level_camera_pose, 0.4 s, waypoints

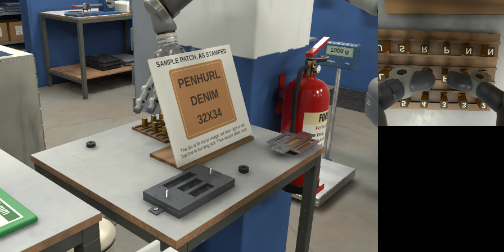R -26 369 1152, 18 97 -18, -72 0 -69, 12, tips 0 -19 157, 30 125 157, 0 17 160, -30 125 157. Base. Camera 446, 0 35 94, 100 -1 0
R493592538518597482428500431012t500500500i500500500m500500500r500500500 B500500500

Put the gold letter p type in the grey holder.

R497601532517597483429500430012
